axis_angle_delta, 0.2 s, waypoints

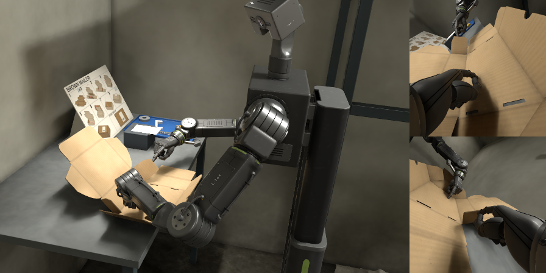R 453 -245 909, 29 46 -84, 44 71 55, 0, tips 28 65 79, 25 94 101, 4 34 54, -8 31 50, -19 32 45. L 449 64 868, -1 -2 -100, -24 97 -1, 0, tips 27 -66 79, 24 -93 101, 4 -33 54, -8 -31 50, -18 -32 46. Base. Camera 82 1271 1699, 12 -91 -39, -98 -16 7

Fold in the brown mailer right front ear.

right position: -6.3 -3.3 -0.9; rotation: 0.20 -0.02 -0.98 1.1; thumb: 0.0 0.0 0.0; index: -0.1 -0.1 0.0; middle: 0.0 0.0 0.0; ring: 0.0 0.0 0.0; little: 0.0 0.0 0.0
left position: 0.0 0.0 -0.7; rotation: 0.95 0.31 -0.02 1.3; thumb: 0.1 0.0 0.1; index: -0.1 0.7 0.2; middle: 0.0 0.0 0.0; ring: 0.0 0.0 0.1; little: 0.0 0.0 0.0
base: 0.0 0.0 0.0
